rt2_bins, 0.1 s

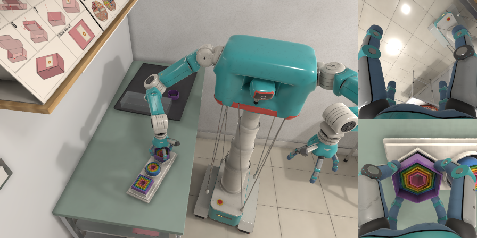R 378 -392 916, 0 1 -100, 63 -78 0, 72, tips 0 -43 123, 43 0 123, 0 42 123, -42 0 123. L 474 213 1222, 0 0 -100, 0 -100 0, 126, tips 0 73 123, 73 0 123, 0 -73 123, -73 0 123. Base. Camera 1115 -58 1929, -68 -23 -69, -32 95 1

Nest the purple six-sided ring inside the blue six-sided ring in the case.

0 128 128 125 128 128 128 140 128 128 128 128 128 128 128 128 128 128 128 128 128 128 128 128 128 128 0 128 128 128 128 128 128 128 128 128 128 128 128 128 128 128
